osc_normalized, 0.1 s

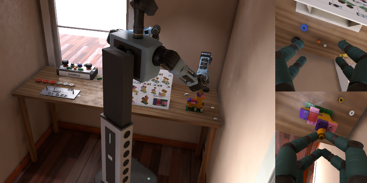R 523 -212 1021, -6 -8 -99, 80 -60 -1, 9, tips 18 -12 130, 19 13 131, -19 6 128, -19 -4 128. L 448 200 1127, 1 0 -100, -78 63 -1, 62, tips 18 39 131, 19 -39 131, -19 -38 131, -19 38 131. Base. Camera -986 -1025 1904, 62 60 -50, 71 -70 5

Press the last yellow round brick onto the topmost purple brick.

[0.000, -0.010, -0.048, -0.005, -0.006, -0.107, 1.00, 0.000, 0.000, 0.000, 0.000, 0.000, 0.000, 0.000, 0.000, 0.000, 0.000, 0.000, 0.006, 0.000, 0.000, 0.000, 0.000, 0.000, 0.000, -0.10, 0.000, 0.000, 0.000, 0.000, 0.000, 0.000, 0.000, 0.000, 0.000, 0.000, 0.000, 0.000, 0.000, 0.000, 0.000]
